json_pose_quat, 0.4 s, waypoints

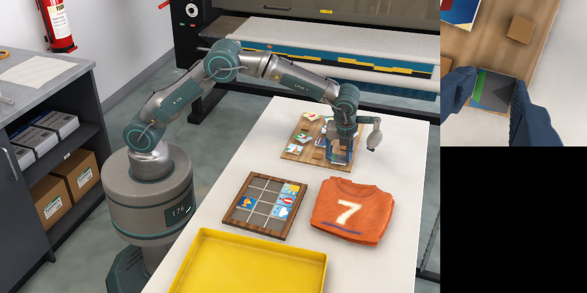R 634 341 34, 2 25 -97, 94 34 11, 47. Base. Camera 1067 -803 915, -53 62 -58, 78 63 -4
{"arm": {"position": [0.634, 0.341, 0.034], "rotation": [0.062, -0.566, -0.815, -0.108], "gripper": 0.047}, "base": [0.000, 0.000, 0.000]}

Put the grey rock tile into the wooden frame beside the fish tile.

{"arm": {"position": [0.614, 0.311, 0.077], "rotation": [0.021, -0.484, -0.867, -0.113], "gripper": 0.043}}
